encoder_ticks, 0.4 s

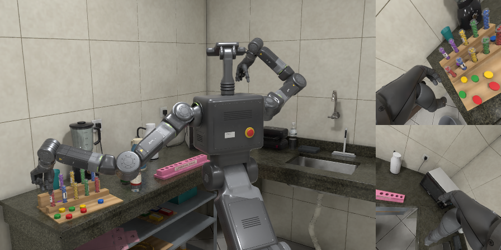R joints 124 64 -71 102 -88 106 -142, 390 -328 540, 0 0 -100, 100 0 0, 96, tips 15 -12 123, 21 106 124, 4 106 125, -13 107 122, -28 104 102. L joints 148 129 -101 66 70 -80 -46, 124 786 141, 0 0 -100, -95 -32 0, 40, tips 15 -19 124, 24 -74 125, 6 -75 126, -10 -40 66, -21 -39 59. Torso joints 331. Base. Camera -1372 790 681, 90 -39 -19, -40 -92 -1
3464,2771,1244,3206,1046,3257,434,96,15,-12,123,21,106,124,4,106,125,-13,107,122,-28,104,102,3734,3513,902,2802,2842,1133,1528,40,15,-19,124,24,-74,125,6,-75,126,-10,-40,66,-21,-39,59,331,0,0,2048

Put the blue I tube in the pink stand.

3464,2772,1244,3205,1046,3257,433,96,15,-12,123,21,106,124,4,106,125,-13,107,122,-28,104,102,3738,3510,869,2884,2841,1120,1612,40,15,-19,124,24,-75,125,6,-75,126,-10,-40,67,-21,-39,59,331,0,0,2048
